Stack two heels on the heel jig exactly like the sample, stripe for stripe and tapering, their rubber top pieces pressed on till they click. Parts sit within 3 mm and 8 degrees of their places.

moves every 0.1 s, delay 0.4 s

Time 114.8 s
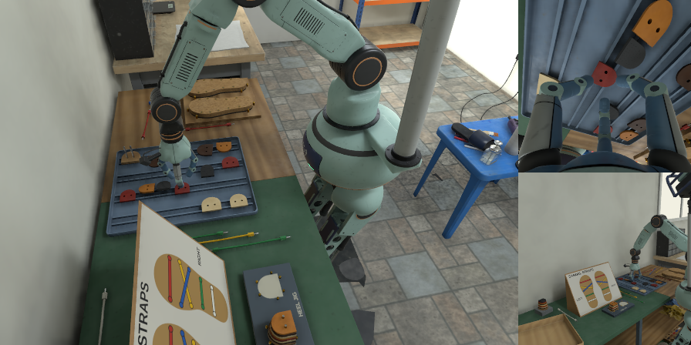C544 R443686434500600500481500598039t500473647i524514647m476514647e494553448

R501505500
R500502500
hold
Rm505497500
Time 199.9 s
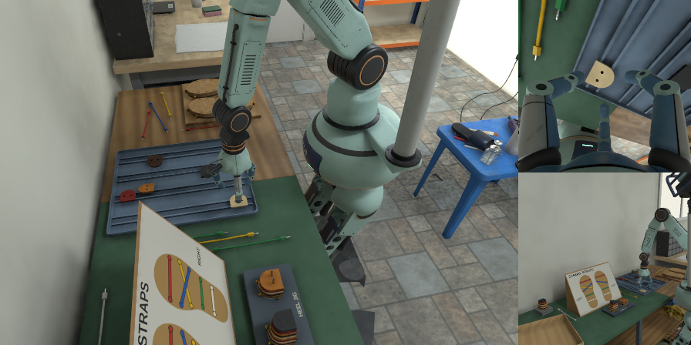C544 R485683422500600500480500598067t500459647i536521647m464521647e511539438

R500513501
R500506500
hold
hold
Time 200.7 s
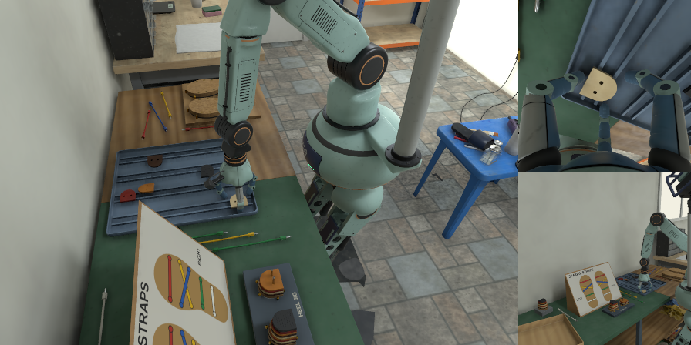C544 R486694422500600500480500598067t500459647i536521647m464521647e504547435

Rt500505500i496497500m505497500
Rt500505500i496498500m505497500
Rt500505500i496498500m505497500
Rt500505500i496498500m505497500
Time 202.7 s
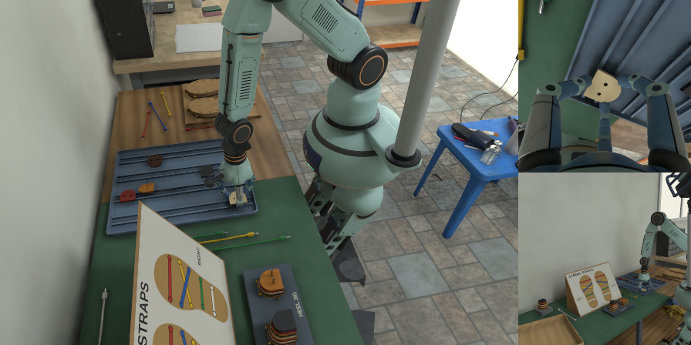C544 R486689422500600500480500598043t500471646i526515646m475515646e507543437

R507465479500486499500
R510477468500480499500
R512488459500475499500
R514495455500472500500
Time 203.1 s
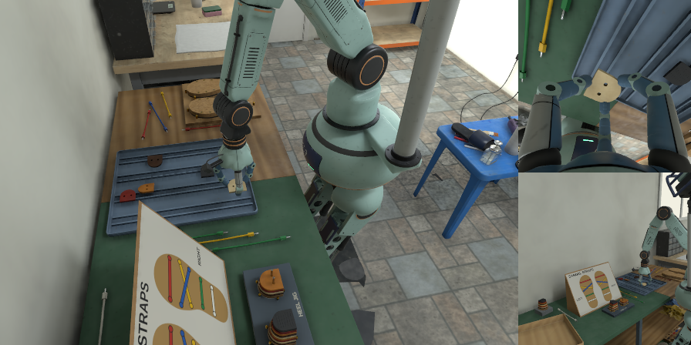C544 R486674421499600499477500597043t500471646i526515646m475515646e520531442

R514499454499471500500
R515500454499470499500
R515500452499470499500
R515500453499470500500
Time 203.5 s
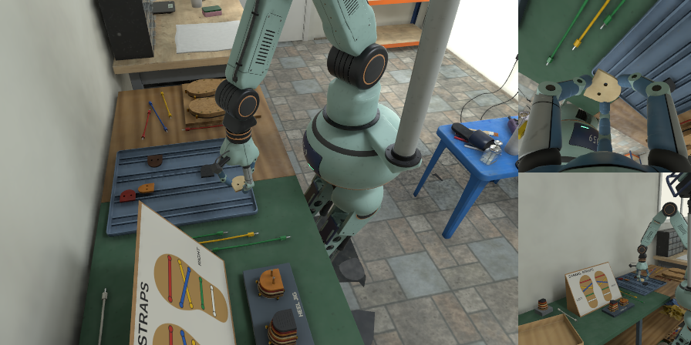C544 R491665406500600500447500585043t500471646i526515646m475515646e527529437

R514500454499470500500
R514500454499471500500
R515500453499471500500i477486488m523484488
R515501454499471500500
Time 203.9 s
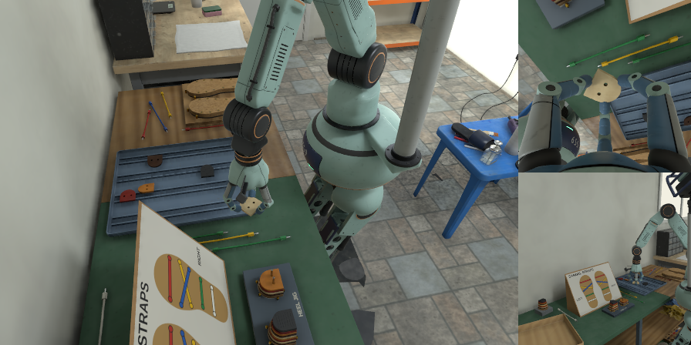C544 R498665383500600500412500548043t500471646i526515646m475515646e529533427

R513503457499473499500
R511506465499478499500
R508510475499484500500
R504511486499490500500
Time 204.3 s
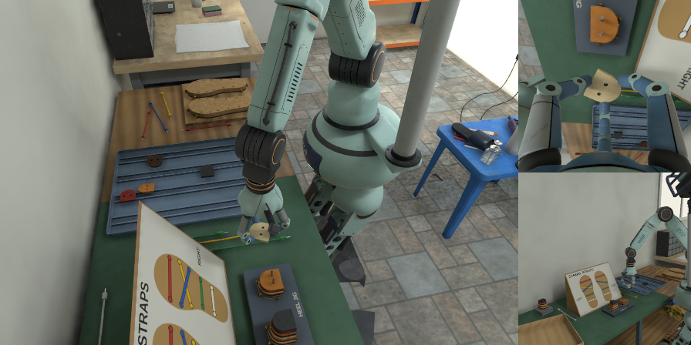C544 R504665366500600500401500511043t500471646i526515646m474515646e531538417

R501510495
R500507499
hold
hold
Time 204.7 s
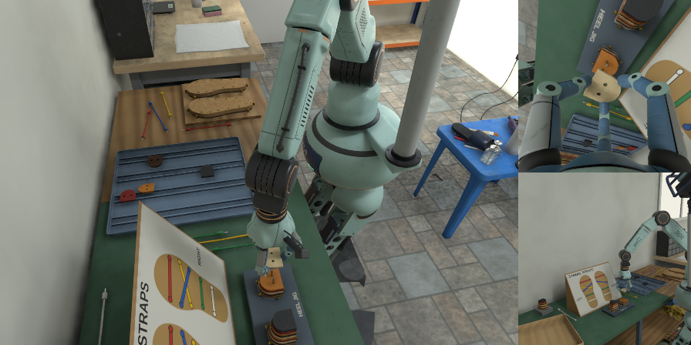C544 R509668352501600499402501481043t500471646i525515646m474514646e532544409

hold
hold
R500505501500499500500
R500511500t500520492i478486489
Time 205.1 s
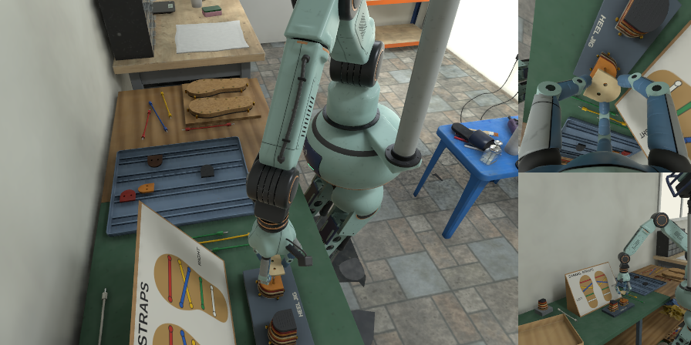C544 R509671351501600499402501479043t500471646i525515646m474514646e532545408

R500515500
R500515500
R500512500
R500509500
R500508500
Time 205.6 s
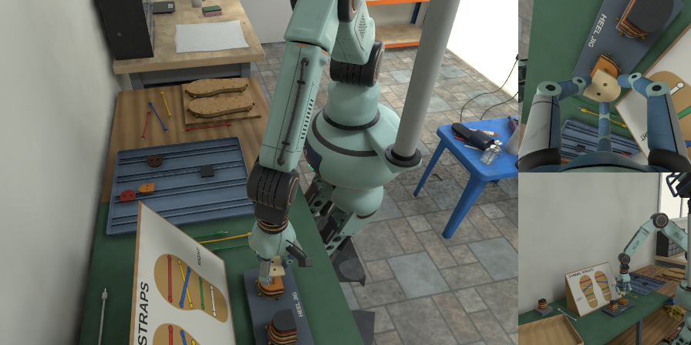C544 R509674351501600499402501479043t500471646i525515646m474514646e531547406

R500509500
R500510500
R500511500
R500509500
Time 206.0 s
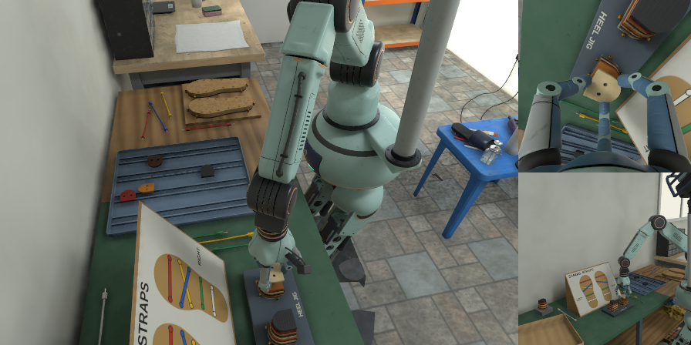C544 R509679351501600499402501479043t500471646i525515646m474514646e530550404

R500506500t500515494i483489492m518488492
R500503500t500505498i494496498m506496498
Rt500499500i501500500m499500500
Rt500497500i503502500m497502500
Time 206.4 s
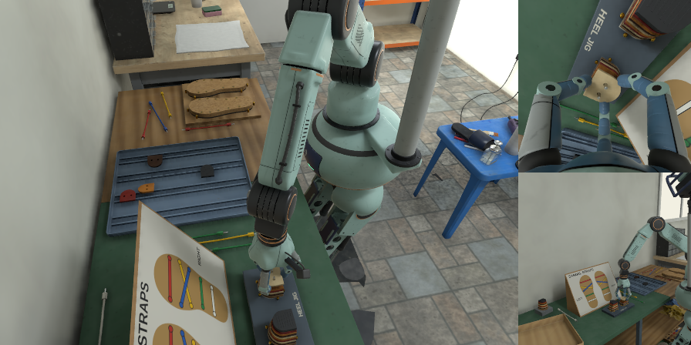C544 R509683351501600499402501479043t500471646i525515646m474514646e529553403

Rt500496500i504503500m496502500
Rt500494500i506504500m495503500
Ri504502500
hold
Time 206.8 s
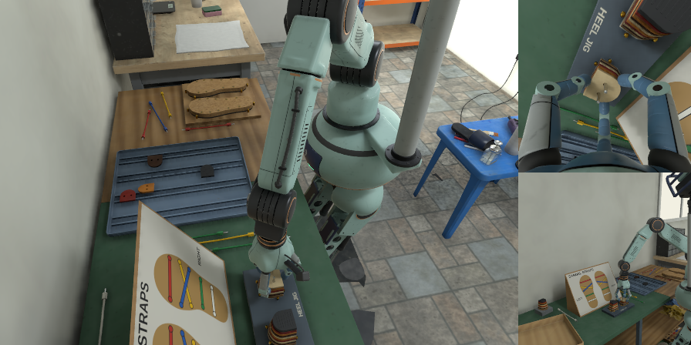C544 R509684351501600499402501479049t500468646i528516646m472516646e529553402

hold
hold
R500494500i500500501
R500487500
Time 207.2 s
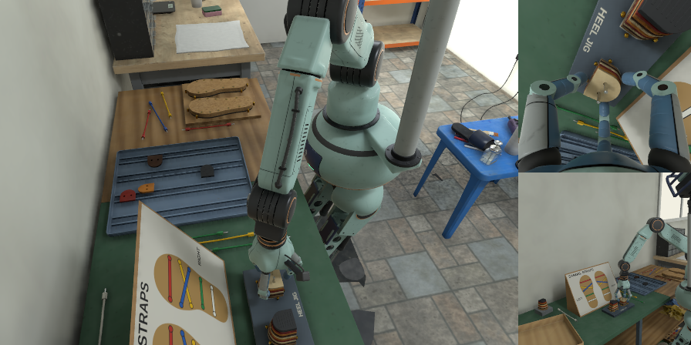C544 R509684351501600499402501479059t500462646i532518646m467518646e529553402

R500478500
R499473501501499500500t500504500i497498500m503499500
R495476506501497500500t500505499i493496498m507497499
R490482512501495500500t500503500i498499500m503499500
R481488523501491500500t500507499i491495498m509495498
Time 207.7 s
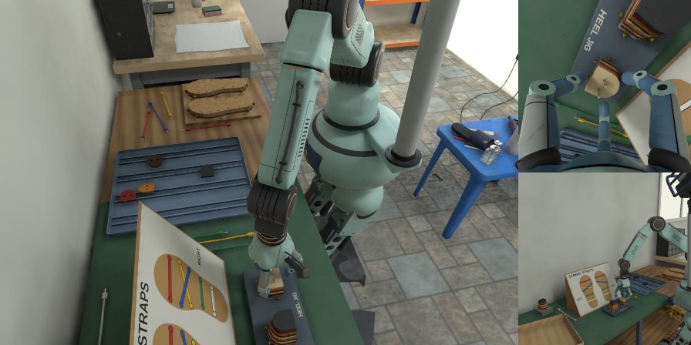C544 R509679351501600499402501479059t500462646i533519647m467518646e530550405

R473493533502488500500t500500501i501501501m499500501
R468497539502486500500
R465500542502484500500m496502501
R465500543503483501500
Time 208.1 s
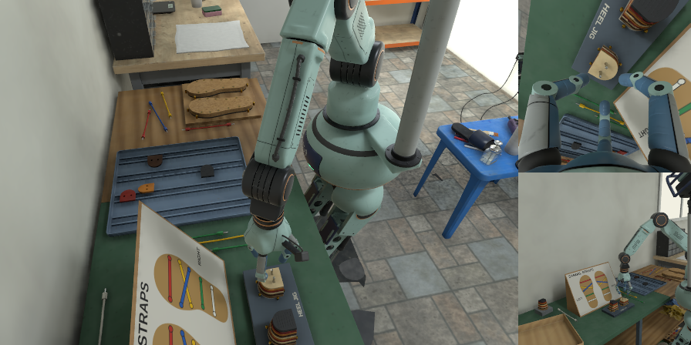C544 R504671357501600500404501470048t500468646i527516646m473516646e529544411

R465500543503483501500t500499500
R465500542503484500500
R465500542503484500500
R466500542503484500500
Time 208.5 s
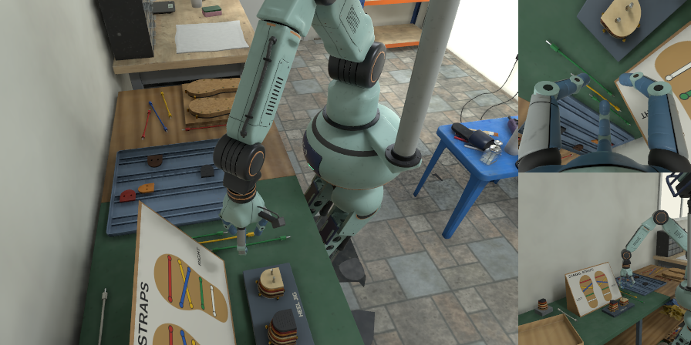C544 R488670377500600504416502447051t500467647i529517647m471517647e523541420

R465500542503484500500
R465501542503484500500
R465501542503484500500
R465500542503484500500
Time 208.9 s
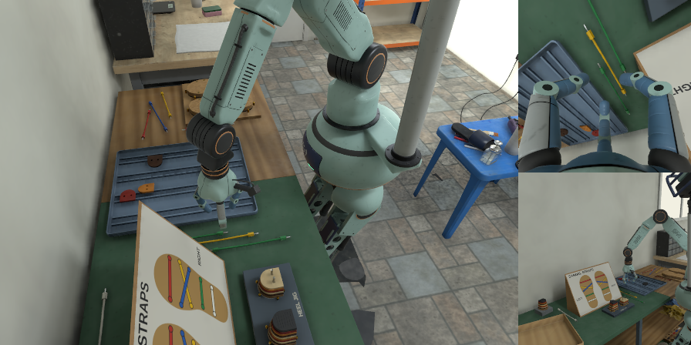C544 R474670393500600506429505430052t500466647i529517647m471517647e516541428

R465500543503483500500
R465500542503483499500
R465500542503484499500
R465500542503484499500
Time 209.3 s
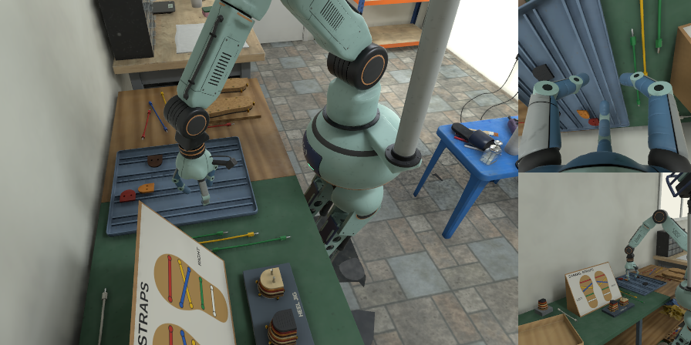C544 R459670412499600510448508415052t500466647i529517647m471517647e509542436

R465500543503484499500
R465500542503484499500
R465500542504484499500
R466500541504484499500
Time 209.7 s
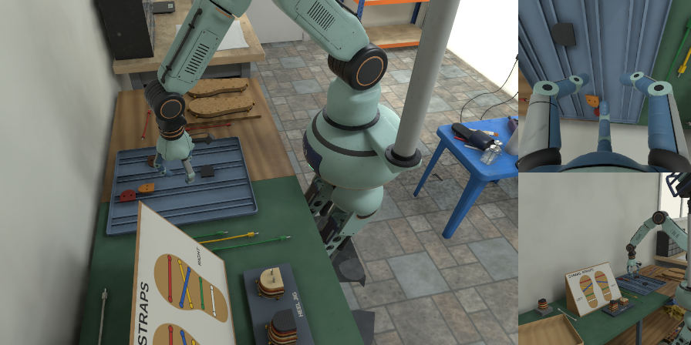C544 R444670430499599513470512405052t500466647i529517647m471517647e502545444

R466502541503484499500
R468509538503485499500
R473517533503487499500
R481524522502491499500
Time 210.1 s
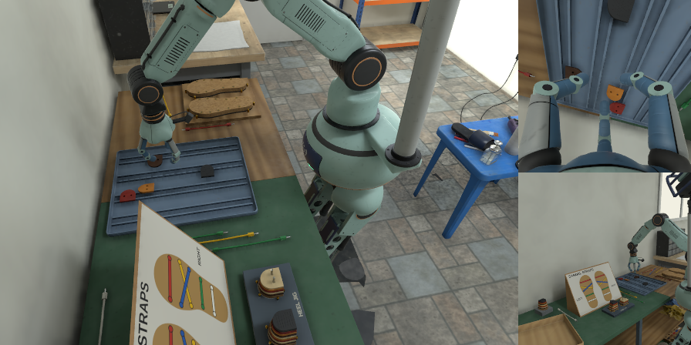C544 R429670449498599517494516402052t500466647i529517647m471517647e495551452

R489528512501496500500
R495525505
R499516501
R500507500
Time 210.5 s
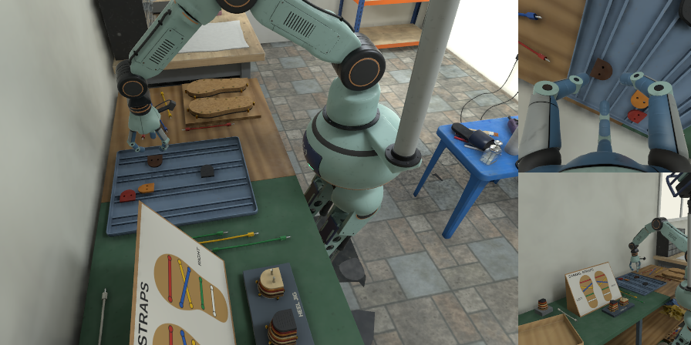C544 R417676463497598519513519403052t500466647i529517647m471517647e487560458

hold
R500501500500499500500
hold
hold
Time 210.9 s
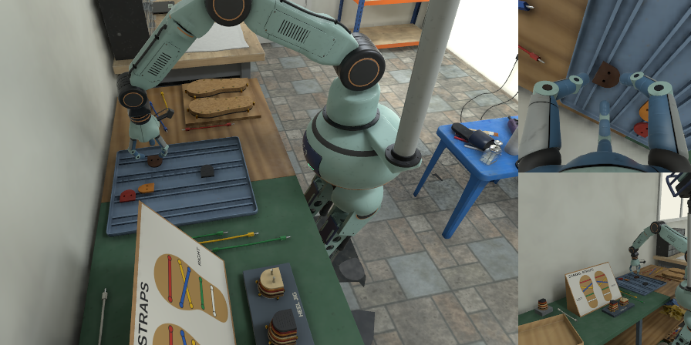C544 R416684464496598519514520403052t500466647i529517647m471517647e484565459

hold
R500504499500500501500
R500509499
R500515499501499501500
R500517499
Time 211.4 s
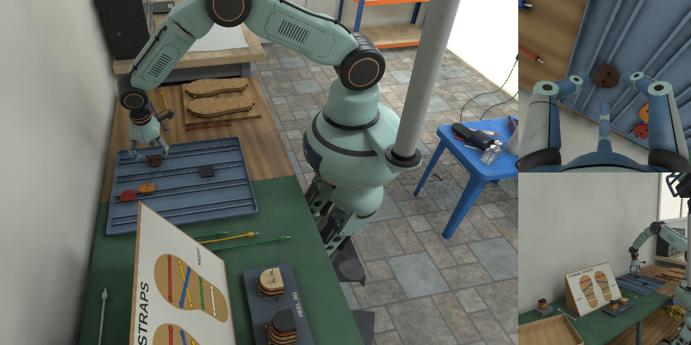C544 R416684464496598519515520403052t500466647i529517647m471517647e484566459

R501515499500499501500
R500510500
hold
R500502500
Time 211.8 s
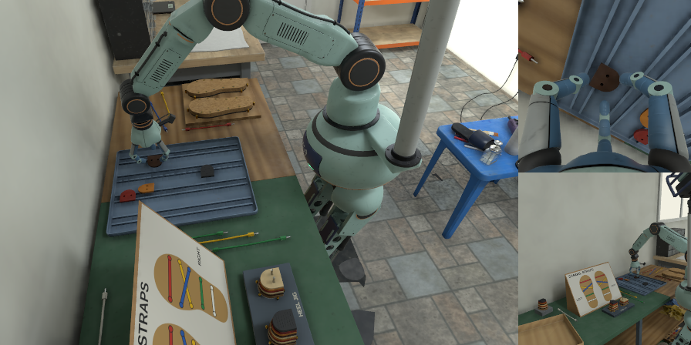C544 R416690464495598520516521403052t500466647i529517647m471517647e482569458

Rt500506500i495497500m504498500
hold
Rt500506500i495497500m504498500
Rt500501500i499499500m504497500
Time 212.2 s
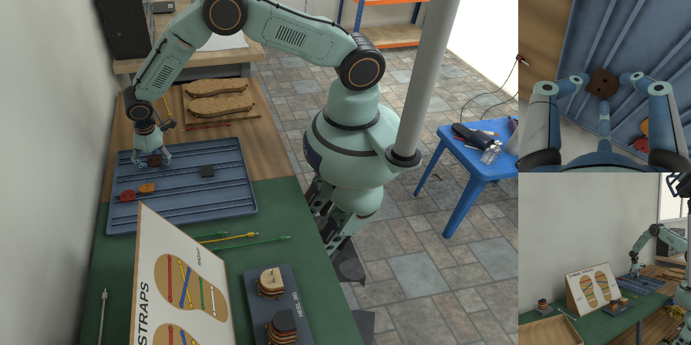C544 R416693464494598520516521404052t500466647i529517647m471517647e482570458

Rm504497500
Rt500502499i498499499m501500500
Rt500509497i491494496m507497497
hold
Rt500506498i492495497m506496497
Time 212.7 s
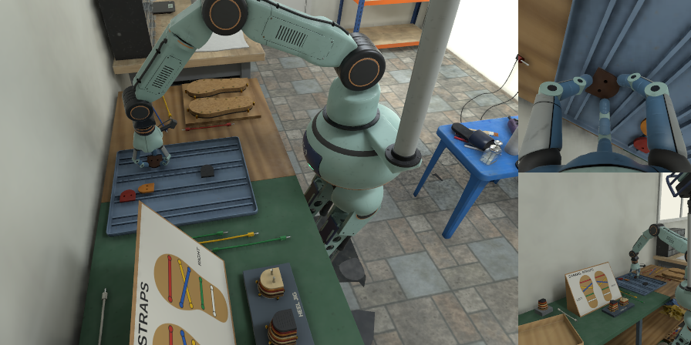C544 R416693464494598520516521404043t500470647i526515647m476514647e482570458

Rt500503499m505497498
Ri493496498m506497498
Rt500504499i492496498m507496498
Rt500505498i491495497m508495497
R499500501t500506498i490494496m509495496
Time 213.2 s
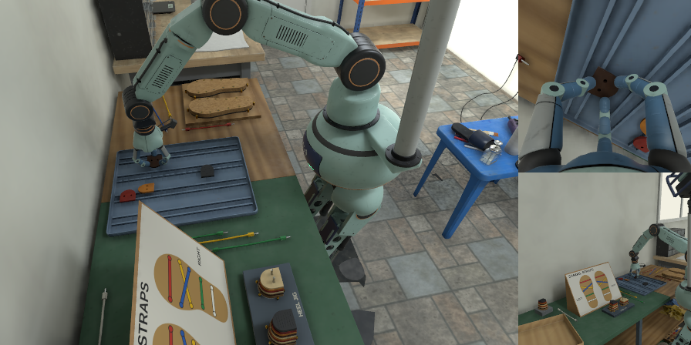C544 R416692464494598520516521403033t500476645i522512645m478512646e482570458

R499496501t500507497i489494495m510494495
R500490500t500508497i488493495m512494495
R500479500t500509496i487493494m513493494
R500469500t500510496i486492494
R501460499t500511496i484492493m515492493
R503452497500501500500
R508453490499504500500t500512495i483491492m516491492
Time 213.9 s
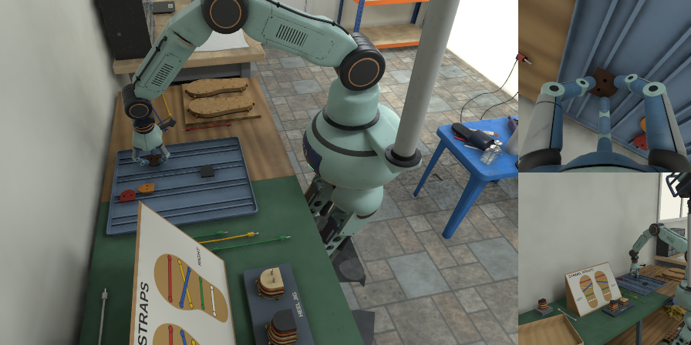C544 R416689464494598520516521403033t500476645i522512646m479512646e483567458

R515461482499507500500t500513494i481490491m518490491
R523475472498511501500t500514494i480489490
R530486463497514501500t500515493i479489489m520489489
R534495459497516501500t500516493i478488488m521488489
